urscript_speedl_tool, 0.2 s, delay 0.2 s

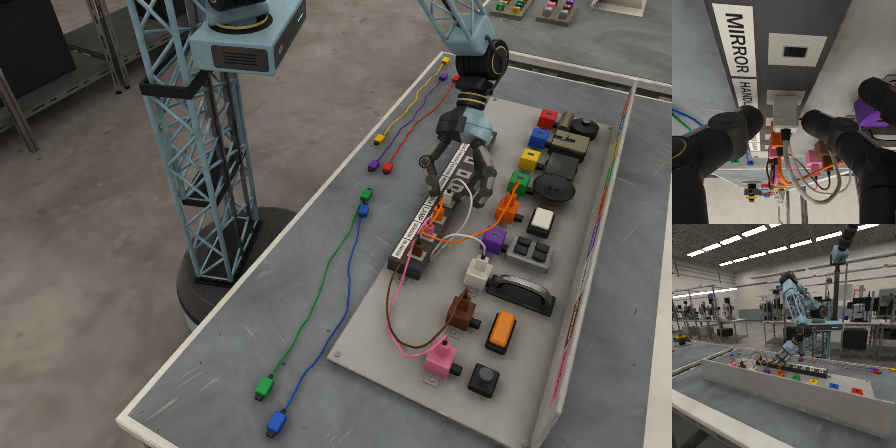R 241 697 834, -22 80 -57, 90 -5 -42, 31, tips 0 -29 175, 30 67 178, 0 25 178, -30 67 178. Base. Camera 773, 0 69 72, 100 0 0

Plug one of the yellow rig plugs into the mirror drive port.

speedl(in_tool([-0.056, 0.012, -0.228, -0.03, 0.07, -0.56]), a=5)
rq_move(199)
set_thumb([0.000, 0.000, 0.000])
set_index([0.000, 0.000, 0.000])
set_middle([0.000, 0.000, 0.000])
set_ring([0.000, 0.000, 0.000])
set_base([0.000, 0.000, 0.00])
